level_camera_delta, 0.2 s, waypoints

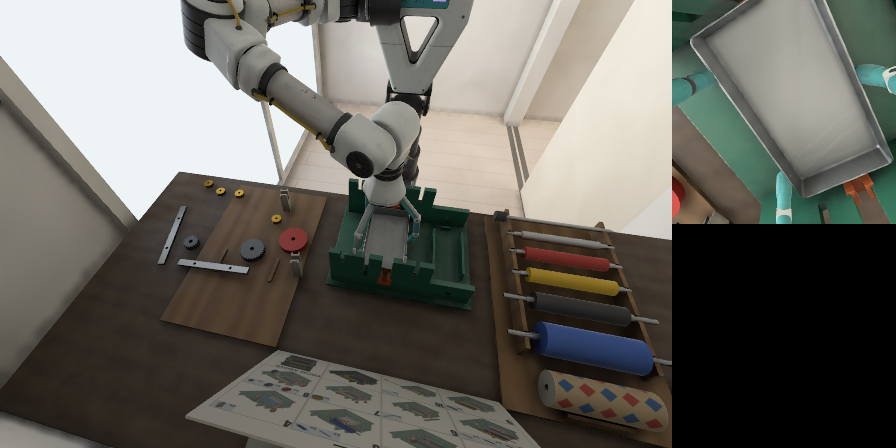R 80 592 443, 0 100 0, 30 0 -95, 128, tips 0 -69 200, 63 36 200, -60 35 199. Base. Camera 644, -3 77 63, 100 4 0

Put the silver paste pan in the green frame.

R500504499500500500485t500503500i491495500m506500500 B500500500
